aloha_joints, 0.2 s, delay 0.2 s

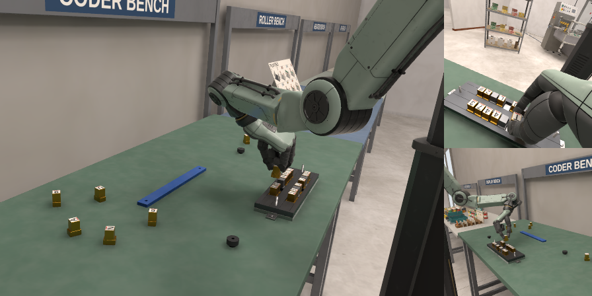R joints 92 25 65 -40 -111 144, -93 -491 949, -32 -16 -93, -55 83 5, 4, tips 20 38 148, 21 71 151, 8 53 81, -13 50 72. Torso joints 825. Base. Camera 661 256 1323, -57 -76 -31, -81 57 9
[1.601, 0.432, 1.143, -0.698, -1.936, 2.509, 0.04, 0.020, 0.038, 0.148, 0.021, 0.071, 0.151, 0.008, 0.053, 0.081, -0.013, 0.050, 0.072, 0.825, 0.000, 0.000, 0.000]

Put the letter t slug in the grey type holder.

[1.625, 0.465, 1.071, -0.662, -1.952, 2.593, 0.00, 0.020, 0.041, 0.148, 0.021, 0.068, 0.149, 0.008, 0.053, 0.081, -0.013, 0.050, 0.072, 0.825, 0.000, 0.000, -0.001]
